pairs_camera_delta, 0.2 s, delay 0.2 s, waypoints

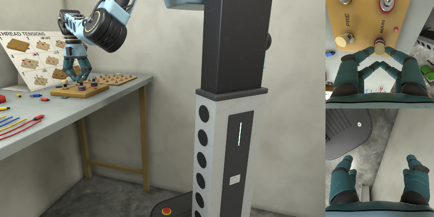R 362 190 1155, -7 86 50, 1 -50 87, 112, tips 19 -66 131, 19 66 131, -19 66 131, -19 -66 131. L -341 -123 889, 1 95 31, 99 4 -16, 19, tips 19 17 131, 19 -18 131, -19 -6 127, -19 7 127. Base. Camera 1076, -1 -95 -31

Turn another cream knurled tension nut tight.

R: position x=+0 y=+0 z=+0 rotation rx=-0.3 ry=-0.2 rz=+0.6 thumb thumb_x=+0 thumb_y=+0 thumb_z=+0 index index_x=+0 index_y=+0 index_z=+0 middle middle_x=+0 middle_y=+0 middle_z=+0 ring ring_x=+0 ring_y=+0 ring_z=+0 | L: position x=-16 y=-4 z=+11 rotation rx=+1.1 ry=+58.8 rz=+19.4 grip=-15 thumb thumb_x=+0 thumb_y=-11 thumb_z=-4 index index_x=+0 index_y=+17 index_z=-7 middle middle_x=+0 middle_y=+5 middle_z=-3 ring ring_x=+0 ring_y=-4 ring_z=-2 | base forward=+0 left=+0 turn_left=+0.0
